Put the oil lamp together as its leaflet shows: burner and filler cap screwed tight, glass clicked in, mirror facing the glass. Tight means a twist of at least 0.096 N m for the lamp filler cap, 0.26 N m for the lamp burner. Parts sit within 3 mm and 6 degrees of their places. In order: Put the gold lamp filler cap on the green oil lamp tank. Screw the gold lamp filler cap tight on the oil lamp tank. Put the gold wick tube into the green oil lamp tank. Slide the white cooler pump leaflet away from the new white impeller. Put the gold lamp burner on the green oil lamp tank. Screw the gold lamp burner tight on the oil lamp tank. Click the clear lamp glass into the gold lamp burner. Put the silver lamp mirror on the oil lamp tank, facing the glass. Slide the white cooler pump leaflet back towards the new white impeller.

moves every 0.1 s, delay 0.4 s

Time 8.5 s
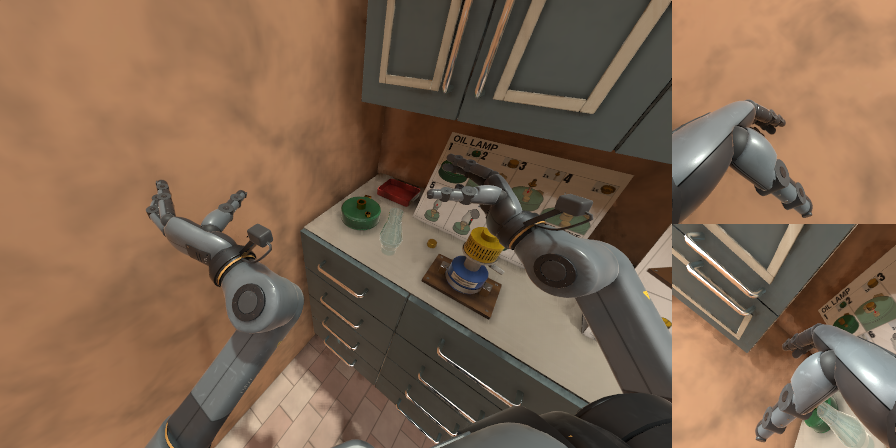C541 R554552342416499554554492584096t517487622i529606624m506607625r487540568e606601225 L446552328482488598596519520096t517513622i529394623m506393625r482393621e432620237 E484541

R499497500499491528500t500509500i499489500m500488500
R500497502498492530500t500510500i499488500m500488500
R501497503497493531500t500511500i500495500m500490500
R504497504496493530500i500495500m500495500
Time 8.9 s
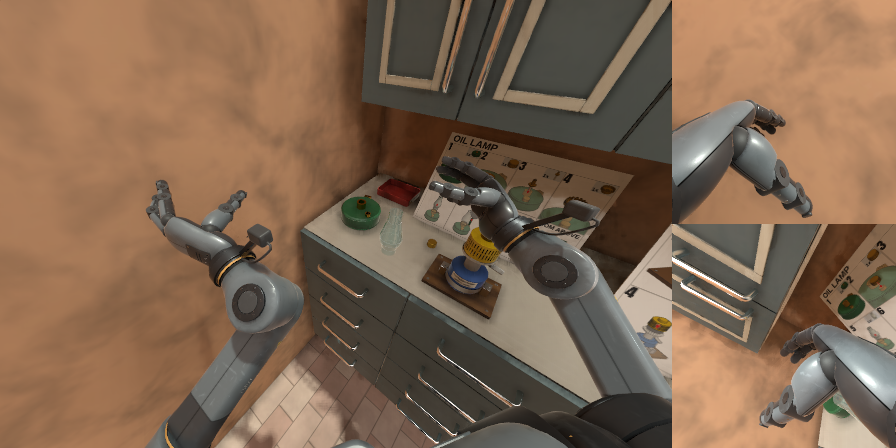C541 R552550342414477546546505589075t517501624i528592625m506593625r487540567e603603224 L446552328482488598596519520096t517513622i529394623m506393625r482393621e432620237 E484541

R507497505495494530500t500499500
R509498507494495530500t500510498i499490499m500493498r500500498
R511499509493496530500t500501500i500498500m500498500r500500499
R513500511491497530500t500509498i500496499m500495499
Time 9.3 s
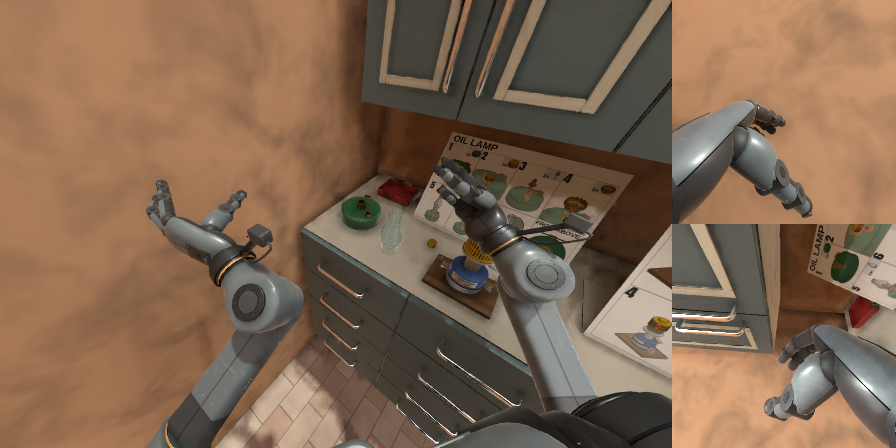C541 R554548342427443538528526592050t517513624i527580625m506579625r487540567e590614226 L446552328482488598596519520096t517513622i529394623m506393625r482393621e433620237 E484541

R515502512490498529500t500498500i500503500m500503501r500500501
R517503513489498529500
R519505515488498529500m500503501
R519506516487499529500
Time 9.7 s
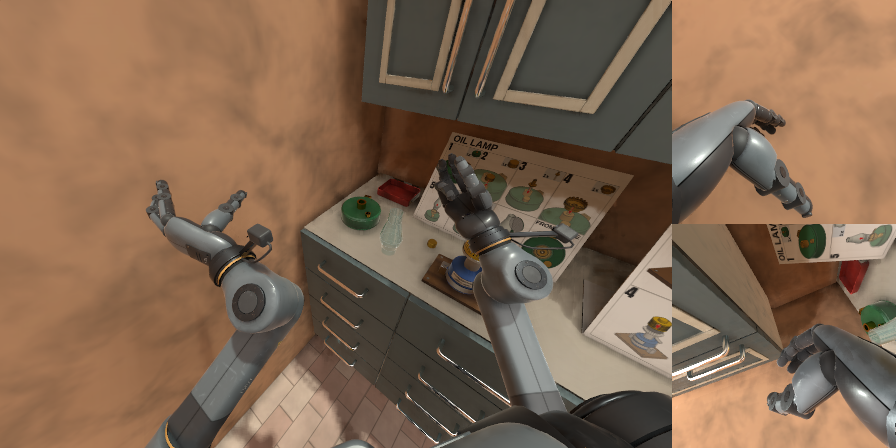C541 R559546346456420540506542590040t517518623i526574624m506575624r487540566e581618228 L446552328482488598596519520096t517513622i529394623m506393625r482393621e433620237 E484541

R520509517485500528500e543471511
R521512518484501527500
R521514519483501526500
R520516519482501526500
